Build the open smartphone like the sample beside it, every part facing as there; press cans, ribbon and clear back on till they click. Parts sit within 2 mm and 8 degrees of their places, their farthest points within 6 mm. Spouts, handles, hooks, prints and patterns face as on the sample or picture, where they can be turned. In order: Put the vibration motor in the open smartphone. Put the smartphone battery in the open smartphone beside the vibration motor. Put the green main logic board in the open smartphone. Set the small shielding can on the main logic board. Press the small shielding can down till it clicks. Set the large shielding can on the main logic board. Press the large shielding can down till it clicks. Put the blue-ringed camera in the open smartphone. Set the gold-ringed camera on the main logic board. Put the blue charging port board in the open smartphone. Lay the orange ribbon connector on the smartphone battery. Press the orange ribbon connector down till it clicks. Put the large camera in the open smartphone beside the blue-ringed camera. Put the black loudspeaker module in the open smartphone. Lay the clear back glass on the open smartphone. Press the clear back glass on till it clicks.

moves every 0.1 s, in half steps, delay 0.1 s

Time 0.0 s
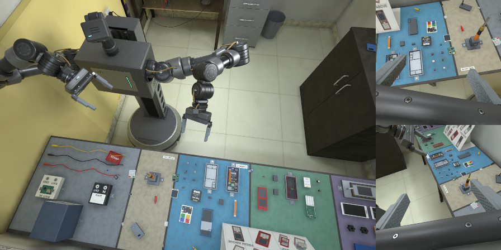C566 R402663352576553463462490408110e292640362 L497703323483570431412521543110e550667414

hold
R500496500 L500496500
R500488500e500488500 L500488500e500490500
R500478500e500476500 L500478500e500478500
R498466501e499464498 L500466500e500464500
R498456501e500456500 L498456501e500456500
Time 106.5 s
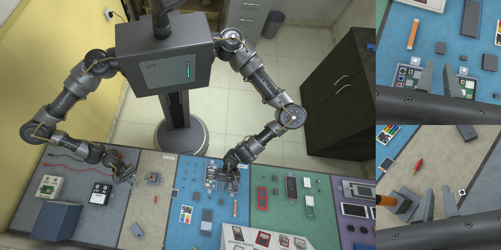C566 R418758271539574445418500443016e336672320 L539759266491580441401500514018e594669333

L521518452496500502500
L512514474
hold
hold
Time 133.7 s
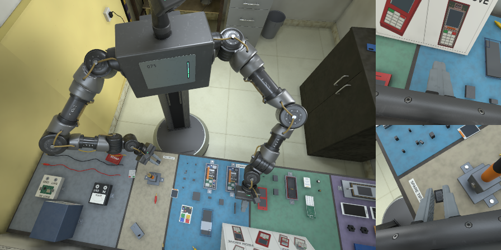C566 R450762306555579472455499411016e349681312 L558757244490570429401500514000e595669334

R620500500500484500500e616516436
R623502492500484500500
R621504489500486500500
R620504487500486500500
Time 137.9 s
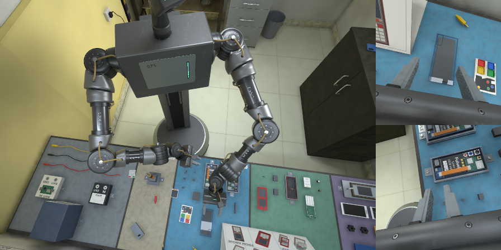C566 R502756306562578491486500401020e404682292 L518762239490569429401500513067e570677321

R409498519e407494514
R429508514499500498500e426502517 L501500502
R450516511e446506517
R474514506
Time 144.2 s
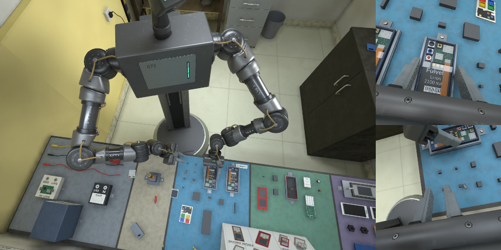C566 R484757309564577491486500401020e381682295 L521770287490569429401500513064e588687338

L500492500
hold
hold
hold
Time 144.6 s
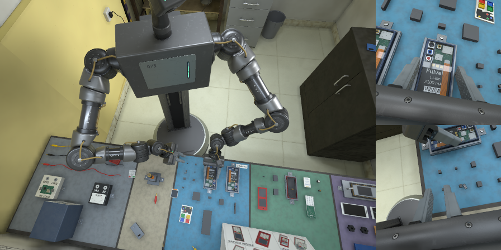C566 R484757309564577491486500401020e381682295 L521769287490569429401500513064e589686338

L500500500500500500460
L501500502500500500460
L501500502500500500460
L500500500500500500460
L500500500500500500468
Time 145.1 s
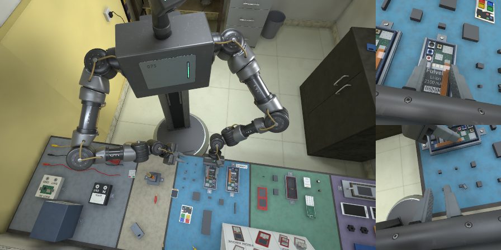C566 R484757309563577491486500401020e381682295 L521769287490569429401500513032e589686338

hold
hold
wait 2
L500504500
L500506500
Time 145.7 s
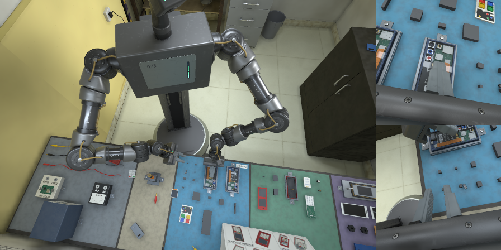C566 R484757309563577491486500401020e381682295 L521769287490569429401500513000e589686338

L498508501
L498510501
L499514503
L502518504
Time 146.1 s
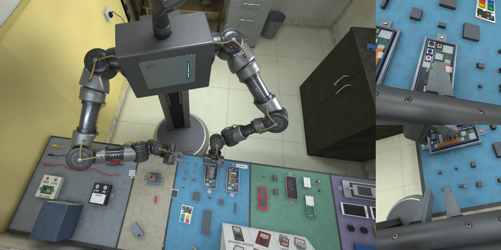C566 R484757309564577491486500401020e381682295 L521770287490569428401499513000e588687338

L502522504e496516511
L504526505e499522516
L504528505e500524518
L506530504e501520515
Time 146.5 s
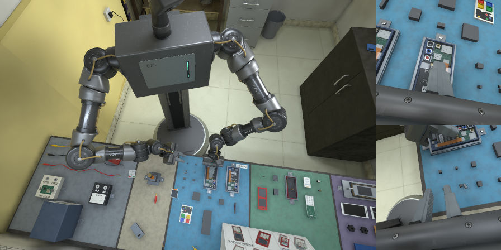C566 R483757309564577491486499401020e381682295 L521770287490568427401499513000e588689339

hold
L506528504
hold
hold
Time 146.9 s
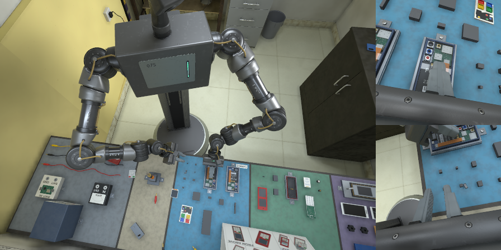C566 R483757309564577491486499401020e381682295 L521770287490567427401499513000e588690341

R500500496502500499540 L504508503
R503500496502500499540 L500486500507502497540
R503500496500500500540 L500460496505500497540
R502500499500500500540 L504436500506500499540
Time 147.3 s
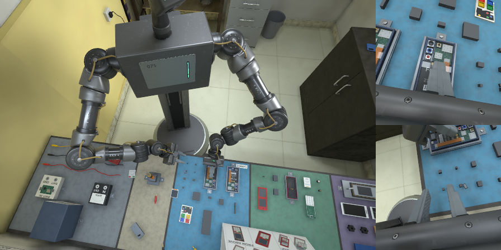C566 R484757309564576491486500401038e381682295 L521769287490569429401500514002e589690341

R498500501500500500540 L523422520508500498540
R497500504500500500540 L538412533510500497540
R501500502500500500536 L548416539510500497540e559436521
L549424538510500497540e546430509
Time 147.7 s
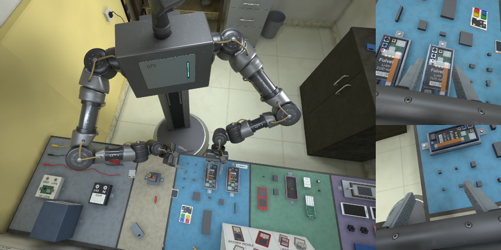C566 R483757309564576491486500401095e381682295 L526753291491573432401500514059e598681343

L545446534508500498540
L536468529506500499529
R498500501 L522488518
hold
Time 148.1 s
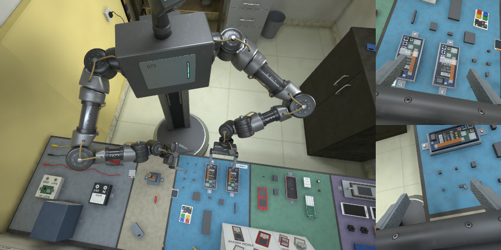C566 R484757309564576491486500401110e381682295 L534743297491576436401500514110e606670346

L503500501502500499500
L500502500
hold
hold
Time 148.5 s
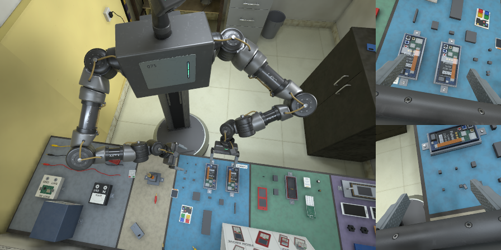C566 R484757309564576491486500401110e381682295 L534743298491577436401500514110e606669346

hold
hold
hold
L498500501
L498500501
